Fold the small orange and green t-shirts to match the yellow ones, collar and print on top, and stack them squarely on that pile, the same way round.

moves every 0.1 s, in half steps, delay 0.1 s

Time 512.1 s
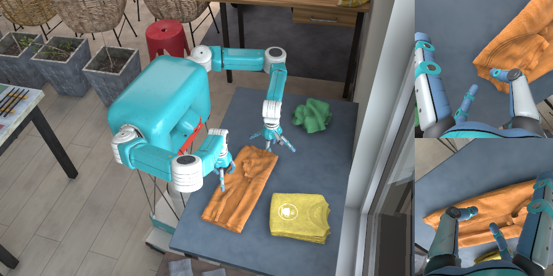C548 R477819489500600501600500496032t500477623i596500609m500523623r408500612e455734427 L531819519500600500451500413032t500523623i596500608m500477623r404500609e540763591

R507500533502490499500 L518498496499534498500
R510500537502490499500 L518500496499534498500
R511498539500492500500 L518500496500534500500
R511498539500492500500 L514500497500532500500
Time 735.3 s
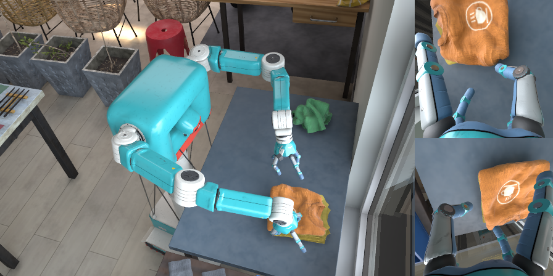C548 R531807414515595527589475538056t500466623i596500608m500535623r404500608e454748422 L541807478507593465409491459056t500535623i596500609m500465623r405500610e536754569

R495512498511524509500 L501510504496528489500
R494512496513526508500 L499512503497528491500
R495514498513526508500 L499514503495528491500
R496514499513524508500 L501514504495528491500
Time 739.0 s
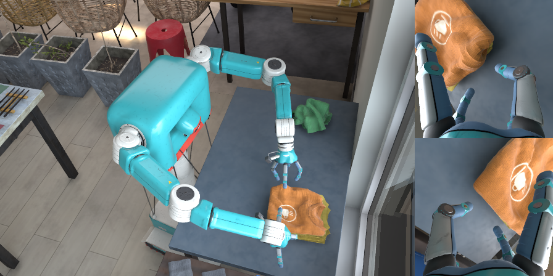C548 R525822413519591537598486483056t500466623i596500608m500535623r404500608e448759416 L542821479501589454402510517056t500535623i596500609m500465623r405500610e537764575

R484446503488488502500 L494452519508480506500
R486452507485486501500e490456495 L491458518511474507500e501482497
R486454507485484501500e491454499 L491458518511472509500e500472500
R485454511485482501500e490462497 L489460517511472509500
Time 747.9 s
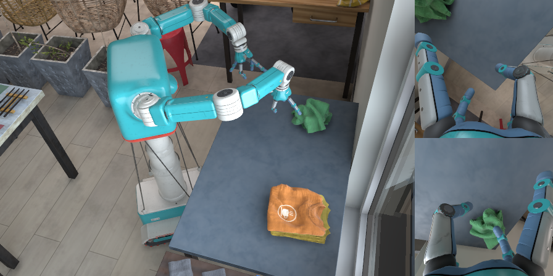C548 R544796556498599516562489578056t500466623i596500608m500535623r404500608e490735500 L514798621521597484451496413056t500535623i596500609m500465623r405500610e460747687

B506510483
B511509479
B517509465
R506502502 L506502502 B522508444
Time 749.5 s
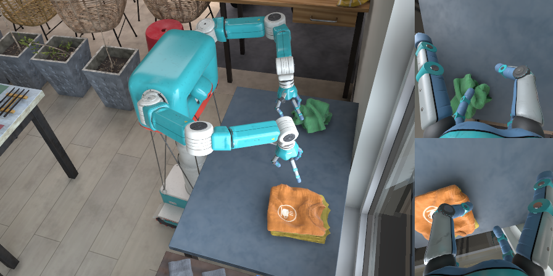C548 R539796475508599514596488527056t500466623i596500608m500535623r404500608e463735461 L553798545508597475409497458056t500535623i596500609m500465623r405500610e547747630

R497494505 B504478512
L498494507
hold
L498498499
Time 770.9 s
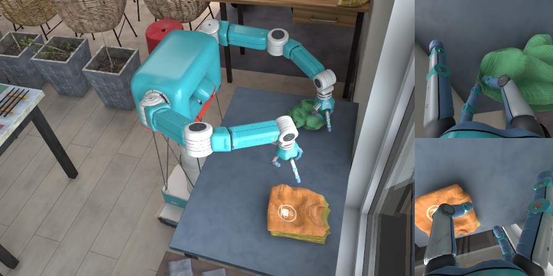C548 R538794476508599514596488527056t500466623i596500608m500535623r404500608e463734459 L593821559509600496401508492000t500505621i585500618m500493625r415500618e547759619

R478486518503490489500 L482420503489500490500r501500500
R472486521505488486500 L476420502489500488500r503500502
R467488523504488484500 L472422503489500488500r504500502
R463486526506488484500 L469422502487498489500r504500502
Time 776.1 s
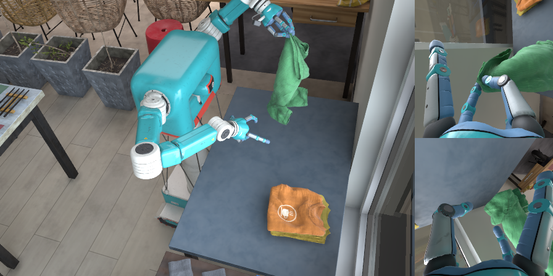C548 R508784512555564553550424541056t500466623i596500608m500535623r404500608e421735443 L550705554564556447424553463000t500505621i585500618m500493625r423500622e533703646

hold
hold
hold
hold
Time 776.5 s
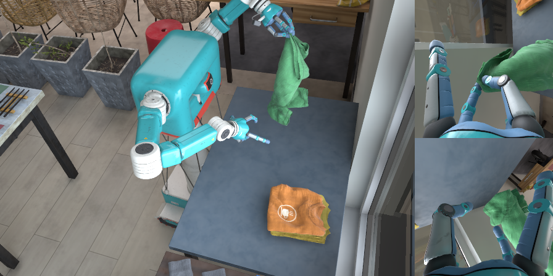C548 R508784512555564553550424541056t500466623i596500608m500535623r404500608e421735443 L550705554564556447424553463000t500505621i585500618m500493625r423500622e533703646

hold
hold
hold
hold
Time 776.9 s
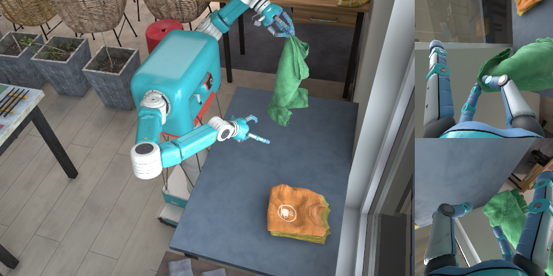C548 R508784512555564553550424541056t500466623i596500608m500535623r404500608e421735443 L550705554564556447424553463000t500505621i585500618m500493625r423500622e533703646

hold
hold
hold
hold
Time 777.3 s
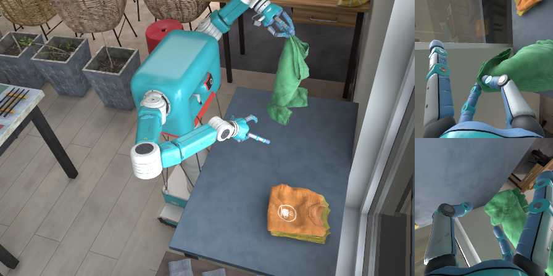C548 R508784512555564553550424541056t500466623i596500608m500535623r404500608e421735443 L550705554564556447424553463000t500505621i585500618m500493625r423500622e533703646

hold
hold
hold
hold
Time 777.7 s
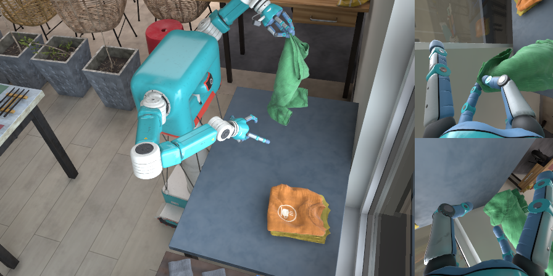C548 R508784512555564553550424541056t500466623i596500608m500535623r404500608e421735443 L550705554564556447424553463000t500505621i585500618m500493625r423500622e533703646

hold
hold
hold
R504490499504502501500t500505500m500496500
R508484500507504502500m500495500
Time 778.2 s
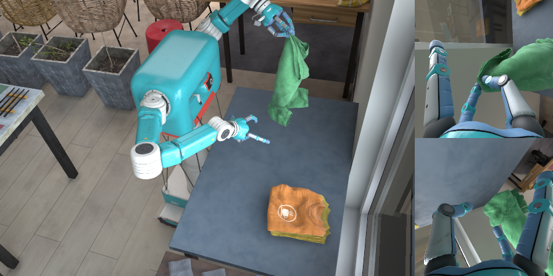C548 R508784512555564553550423540055t500466623i596500608m500535623r404500608e421735443 L550705554564556447424553463000t500505621i585500618m500493625r423500622e533703646

R514480498512506505500t500505500m500495500
R518474499514508507500t500506500m500495500
R522468498518510508500m500495500
R527462499521512509500t500501500m500499500e513494503
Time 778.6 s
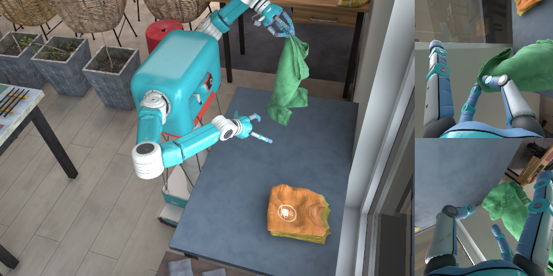C548 R512780512556561556555422531042t500473623i596500608m500529623r404500608e422735443 L550705554564556447424553463000t500505621i585500618m500493625r423500622e533703646

R531458500525514510500t500508497i498500502m500489496r502500502e517494504
R535454501528514512500t500501500i501500500m500497500r500500501
R535456501528514512500t500506498i499500501m500492498r502500501
R533458502528514512500t500497501i501500499m500502502r500500499
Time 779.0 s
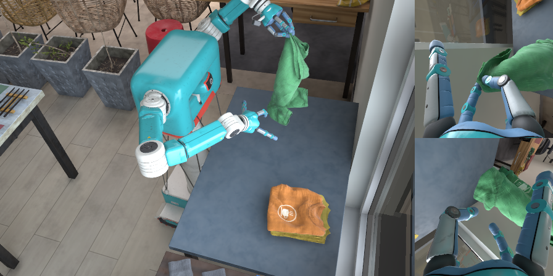C548 R519771512557555561564423510031t500478622i596500608m500523622r404500609e426734443 L550705554564556447424553463000t500505621i585500618m500493625r423500622e533703646

R532456504528516512500r498500498
R533458506528516512500r497500497
R533458508527514510500
R531462509528514512500m500501500r497500497
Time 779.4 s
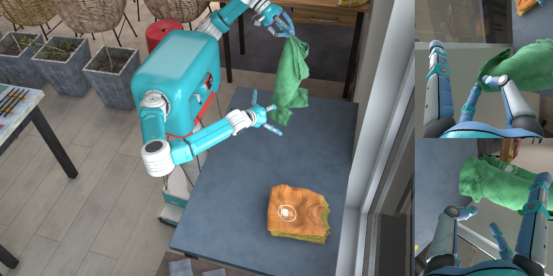C548 R527762513560547565570430487035t500475623i595500610m500524623r406500611e431735444 L550705554564556447424553463000t500505621i585500618m500493625r423500622e533703646

R529464509528514513500
R527462510528512513500
R528462512527510516500
R528466513527510516500
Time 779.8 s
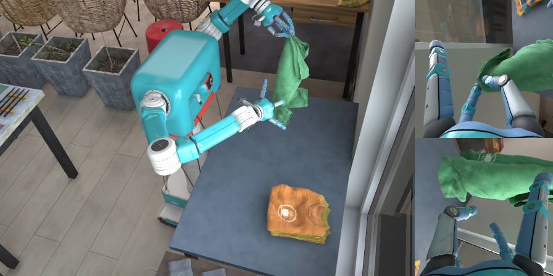C548 R533754514562539569574442466036t500475623i595500610m500524623r407500611e436735445 L550705554564556447424553463000t500505621i585500618m500493625r423500622e533703646

R529466515527510518500
R527466516527510518500
R527468518527508516500e529506509
R528470520527508516500e531514509
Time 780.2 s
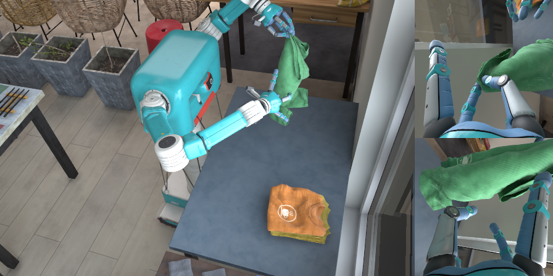C548 R540747518562533571578460451036t500475623i595500610m500524623r407500611e442734447 L550705554564556447424553463000t500505621i585500618m500493625r423500622e533703646

R526470520527508518500e531518509
R524470521527510518500e530510511
R522474521525508516500e526502512
R522476521522508513500e526504512
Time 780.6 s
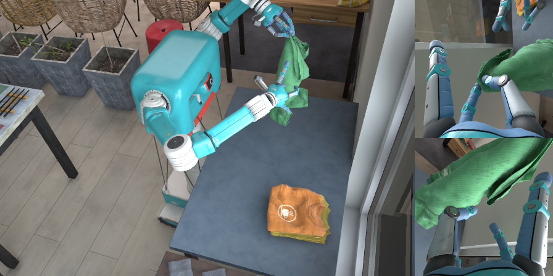C548 R546741522563526573578482440036t500475623i595500610m500524623r407500611e448736449 L550705554564556447424553463000t500505621i585500618m500493625r423500622e533703646

R517480518519506512500e521506509
R512484515515506511500e517502508
R509486512512504507500e512498507
R505490511510502506500e510500506
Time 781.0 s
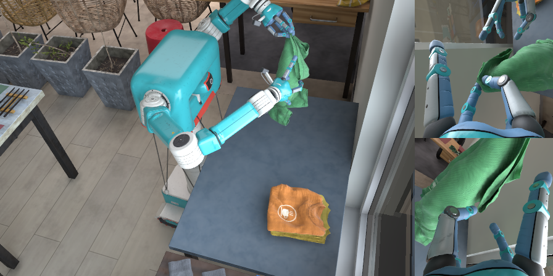C548 R550738525564522574576497435036t500475623i595500610m500524623r407500611e453737452 L550705554564556447424553463000t500505621i585500618m500493625r423500622e533703646

R501494506
hold
hold
hold
hold
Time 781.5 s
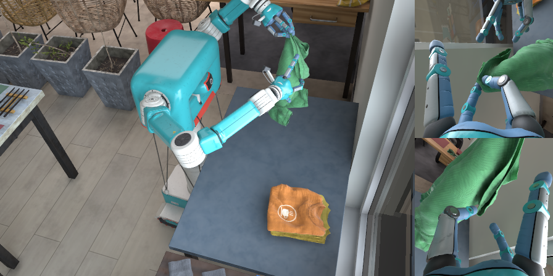C548 R550737526564521574576500435036t500475623i595500610m500524623r407500611e454737452 L550705554564556447424553463000t500505621i585500618m500493625r423500622e533703646

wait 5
R507502513
R519508524
R525510535
R526512537
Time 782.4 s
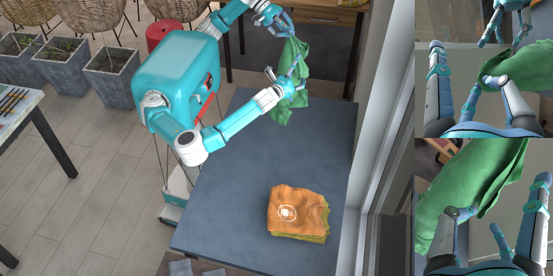C548 R553739530564521574576500435036t500475623i595500610m500524623r407500611e457737454 L550705554564556447424553463000t500505621i585500618m500493625r423500622e533703646

R523510533
R520510528
R511504518
R502500508
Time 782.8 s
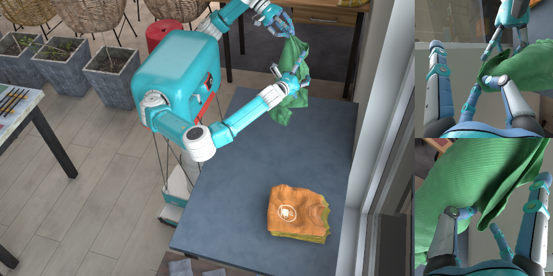C548 R558742536564521574576500435036t500475623i595500610m500524623r407500611e463737458 L550705554564556447424553463000t500505621i585500618m500493625r423500622e533703646

hold
hold
hold
R498496500
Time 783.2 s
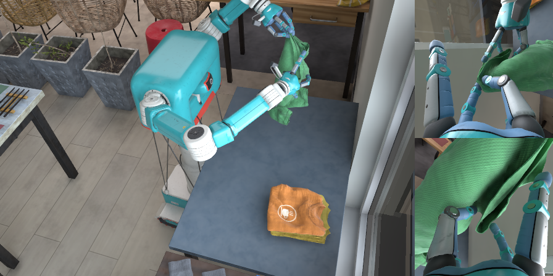C548 R559742536564521574576500435036t500475623i595500610m500524623r407500611e464737459 L550705554564556447424553463000t500505621i585500618m500493625r423500622e533703646

hold
hold
hold
hold
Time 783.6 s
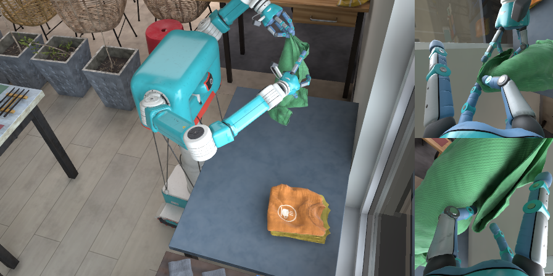C548 R559742536564521574576500435036t500475623i595500610m500524623r407500611e464737459 L550705554564556447424553463000t500505621i585500618m500493625r423500622e533703646

hold
Rt500504500m500495500r497500497
hold
Rt500505500m500495500
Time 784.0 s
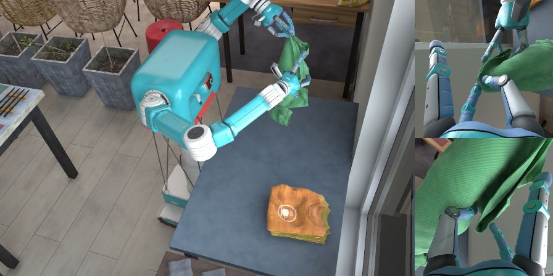C548 R559741536564521574576500435032t500477623i595500610m500523623r407500611e464737459 L550705554564556447424553463000t500505621i585500618m500493625r423500622e533703646

Rt500504500m500495500
Rt500504500m500495500
Rt500504500m500495500
Rt500504500m500494500
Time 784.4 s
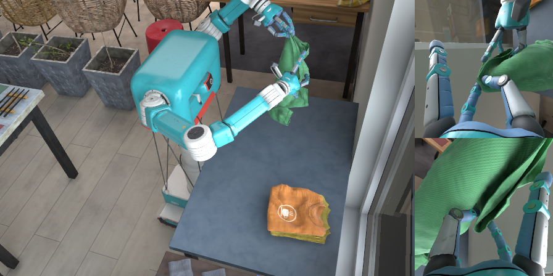C548 R559741536564521574576500435021t500482623i595500610m500517623r407500612e464737459 L550705554564556447424553463000t500505621i585500618m500493625r423500622e533703646

Rt500504500m500494500
Rt500505500m500494499
Rt500505500m500494499
Rt500505500m500494500
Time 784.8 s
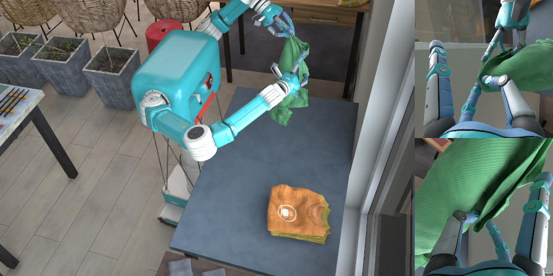C548 R559741536564521574576500435009t500488623i595500610m500511623r407500612e464737459 L550705554564556447424553463000t500505621i585500618m500493625r423500622e533703646

Rt500505500
Rt500505500i501500499m500495500
Rt500505500m500493502
Rt500505500m500492501
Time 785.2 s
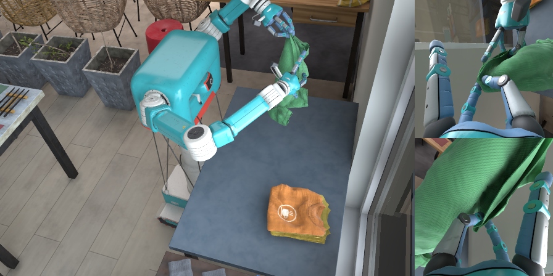C548 R559741536564521574576500435001t500492624i595500610m500507624r407500612e464737459 L550705554564556447424553463000t500505621i585500618m500493625r423500622e533703646

Rt500507499m500491499
Rt500508499
Rt500510494m500483492r497500497
Rt500522484i499500500m500462475r499500499
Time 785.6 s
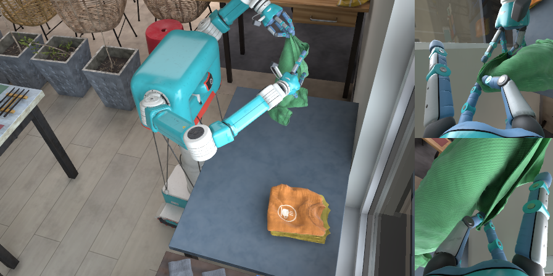C548 R559741536564521574576500435000t500495626i594500610m500507628r407500612e464737459 L550705554564556447424553463000t500505621i585500618m500493625r423500622e533703646

Rt500532472i497500503m500449453r502500501
Rt500535468i495500504m500448446r504500503
Ri495500504r504500503
Ri495500503r503500502
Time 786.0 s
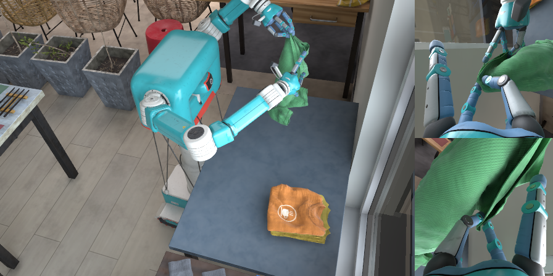C548 R559741536564521574576500435000t500493625i590500614m500504627r413500616e464737459 L550705554564556447424553463000t500505621i585500618m500493625r423500622e533703646

Rt500535469i496500503
Ri496500502
Ri495500503r499500499
Ri497500502
Ri496500502
hold
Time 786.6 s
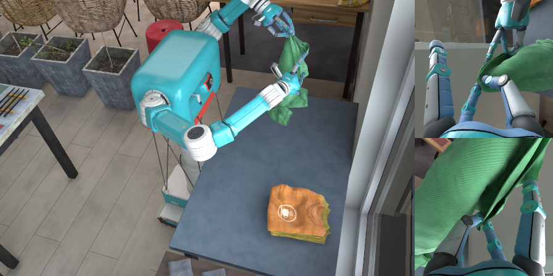C548 R559741536564521574576500435000t500493625i583500619m500504627r419500620e464737459 L550705554564556447424553463000t500505621i585500618m500493625r423500622e533703646

Ri498500501
Ri497500501
hold
Ri497500501
Ri497500501
hold
R497494497498500499500 L497498503498500500500
R497486486495500497500 L497502505493500504500
R496474474491500496500 L497510511488500509500
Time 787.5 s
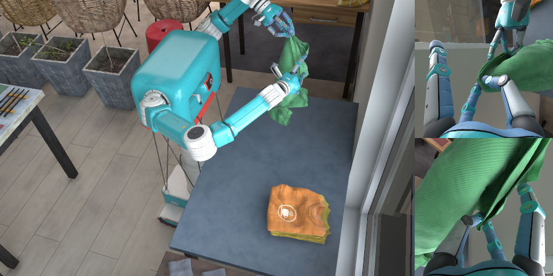C548 R559741536564521574576500435000t500493625i575500622m500504627r419500620e464737459 L550706554564556447423552463000t500505621i585500618m500493625r423500622e533703646

R495464466486500493500 L496516516483500513500
R494456462483500492500 L496520516477498516500
R493452463482500492500e481468497 L498524515475498517500
R492450469482500492500e484460502 L497526513475500517500
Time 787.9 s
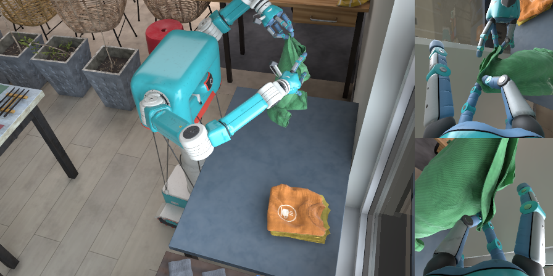C548 R558735529565525572576491435000t500493625i575500622m500504627r419500620e461734457 L550709556560554440420541456000t500505621i585500618m500493625r423500622e536708652

R493448481481500490500e489462507 L499528511473500517500
R494448491479500491500e495464512 L498528507474500519500
R495446497477498489500 L499530504477500522500
R493444504474498488500 L500530502479502524500
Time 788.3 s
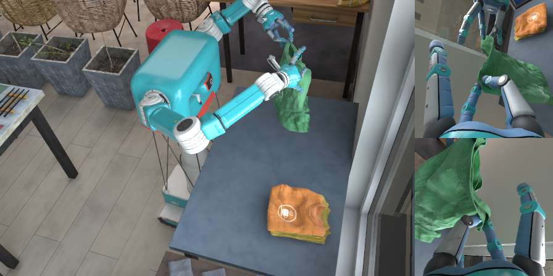C548 R557725524567531568575476438000t500493625i575500622m500504627r419500620e458726459 L550716558553548431416521450000t500505621i585500618m500493625r423500622e539715660

R490444509474498486500 L500534502481502523500
R487444514474496486500 L500534502481502521500
R486444516474496488500 L500534500481502521500
R486452518479498491500 L502528500482502519500
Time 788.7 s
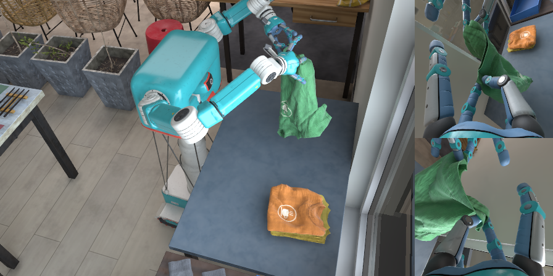C548 R555713525568537563573458446000t500494625i575500622m500504627r419500620e458718463 L550723558545546423414499449000t500505621i585500618m500493625r423500622e541723665

R489464515485498491500 L502520500487500514500
R492476510490498494500 L500512500494500508500
L498504500
hold
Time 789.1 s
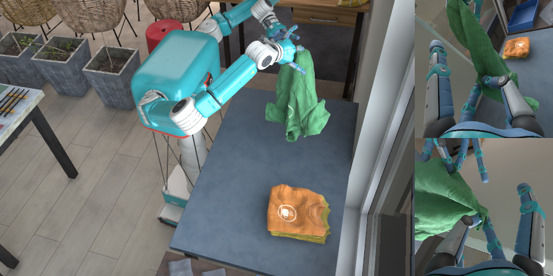C548 R553706528570541559571448453000t500494625i575500622m500504627r419500620e458713466 L551728558540542418414485451000t500504621i585500618m500493625r423500622e543728668

L498498500500500500500
hold
hold
Lt500475478m500542453
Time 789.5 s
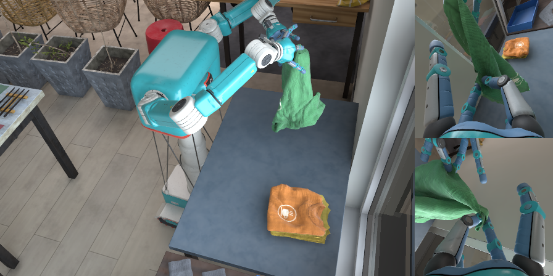C548 R553705528570541559571447453000t500494625i575500622m500504627r419500620e458712466 L551729557539542418414484451000t500504621i585500618m500493625r423500622e543728668

Lt500486488i503500497m500531471r494500497
Lt500507499i504500497m500504491r486500491
Lt500522503i509500493m500482498r486500491
Lt500525505m500479499r489500492
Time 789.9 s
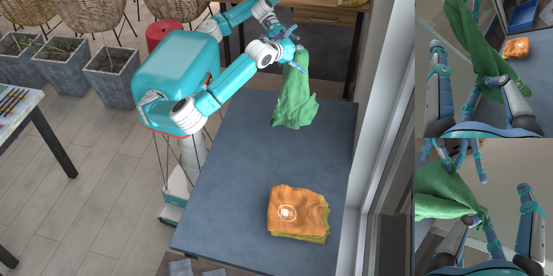C548 R553706528570541559571447453000t500494625i575500622m500504627r419500620e458712466 L551729557539542418414484451000t500504619i585500618m500492624r418500619e543728668

Lt500520503m500478501r491500493
Lt500507501m500490501
Lt500500499
Lt500498500i503500497r498500498
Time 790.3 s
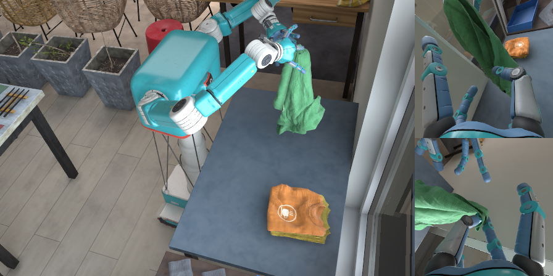C548 R553706528570541559571447453000t500494625i575500622m500504627r419500620e458712466 L551729557539542418414484451043t500529623i591500613m500473622r406500610e543728668

Li503500497m500501500
Lm500501500
Li502500498
hold
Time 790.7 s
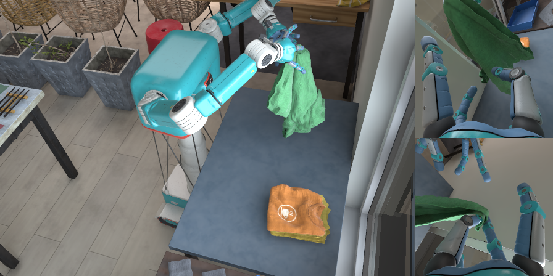C548 R553706528570541559571447453000t500494625i575500622m500504627r419500620e458712466 L551729557539542418414484451041t500527623i591500613m500473623r404500608e543728668

hold
hold
Li504500497
hold
